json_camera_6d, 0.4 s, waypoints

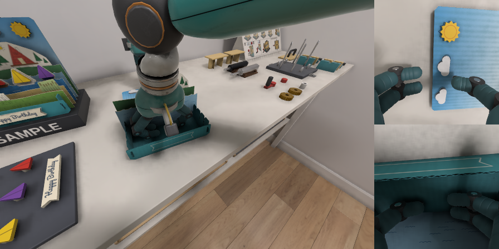R -60 13 324, -10 54 84, -92 26 -28, 32, tips 0 -25 127, 12 21 126, -12 26 131. L -147 -158 455, 2 77 64, 39 58 -71, 37, tips 0 28 129, 12 -27 131, -12 -26 131. Base. Head 11 43. Camera 229, 0 -73 -68
{"right": {"position": [-0.060, 0.013, 0.324], "rotation": [0.370, 0.801, -0.471, -0.923, 0.261, -0.283], "gripper": 0.032, "thumb": [0.000, -0.025, 0.127], "index": [0.012, 0.021, 0.126], "middle": [-0.012, 0.026, 0.131]}, "left": {"position": [-0.147, -0.158, 0.455], "rotation": [0.920, -0.268, 0.287, 0.392, 0.585, -0.710], "gripper": 0.037, "thumb": [0.000, 0.028, 0.129], "index": [0.012, -0.027, 0.131], "middle": [-0.012, -0.026, 0.131]}, "base": [0.000, 0.000, 0.000], "head": [0.193, 0.748]}

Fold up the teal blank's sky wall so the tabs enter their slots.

{"right": {"position": [-0.057, 0.021, 0.330], "rotation": [0.371, 0.800, -0.471, -0.924, 0.265, -0.276], "gripper": 0.036, "thumb": [0.000, -0.027, 0.129], "index": [0.012, 0.026, 0.131], "middle": [-0.012, 0.025, 0.131]}, "left": {"position": [-0.146, -0.143, 0.463], "rotation": [0.916, -0.280, 0.287, 0.400, 0.581, -0.709], "gripper": 0.037, "thumb": [0.000, 0.028, 0.129], "index": [0.012, -0.027, 0.131], "middle": [-0.012, -0.027, 0.131]}, "base": [0.000, 0.000, 0.000], "head": [0.194, 0.748]}
